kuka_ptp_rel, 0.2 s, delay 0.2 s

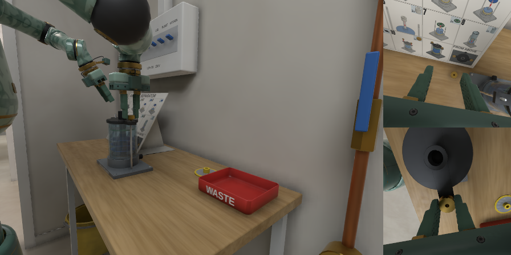R joints 59 22 -72 99 102 -121 -160, 413 -67 188, 0 0 -100, 100 4 0, 24. L joints 92 53 -115 130 62 -81 -64, 432 213 233, 52 0 -85, 1 -100 1, 46. Torso joints 448. Base. Camera 177 -655 240, 63 77 -14, 78 -63 3

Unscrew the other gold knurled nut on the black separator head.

R: PTP_REL {A1 -0.53, A2 -0.26, A3 0.00, A4 -0.52, A5 -0.76, A6 0.39, A7 -0.75}
R: GRIP(0.1)
L: PTP_REL {A1 -0.03, A2 -0.03, A3 0.01, A4 -0.21, A5 0.00, A6 0.19, A7 -0.19}
